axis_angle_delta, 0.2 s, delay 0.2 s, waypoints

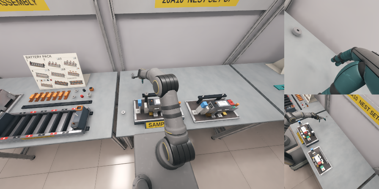R 669 74 77, 16 -6 -99, 95 -25 17, 81, tips 13 -11 103, 18 88 105, 3 89 105. Base. Head -6 53. Camera 14 152 691, 60 -6 -80, -10 -100 0

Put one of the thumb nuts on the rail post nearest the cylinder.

position: 2.8 3.8 -0.9; rotation: 0.02 -0.08 1.00 12.8; thumb: 0.0 0.1 0.0; index: 0.0 0.1 0.0; middle: 0.0 0.0 0.0
base: 0.0 0.0 0.0
head: 0.3 -0.1
